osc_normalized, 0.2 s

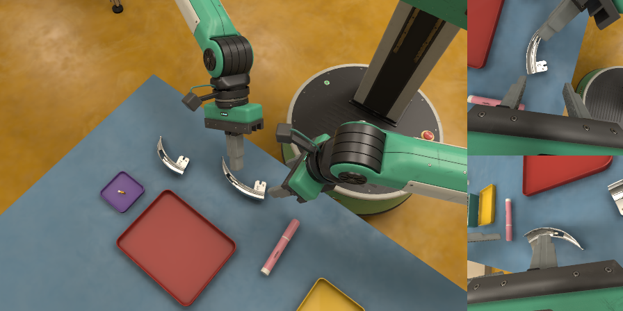R 624 -155 856, 54 46 -70, 9 -86 -50, 0. L 608 -58 881, 7 -43 -90, -100 -3 -6, 60. Camera 915 35 1610, -36 -24 -90, -57 82 0

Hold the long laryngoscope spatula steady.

[0.000, 0.000, 0.000, 0.000, 0.000, 0.000, 1.00, 0.070, -0.147, -0.121, -0.077, 0.057, 0.300, -0.09]
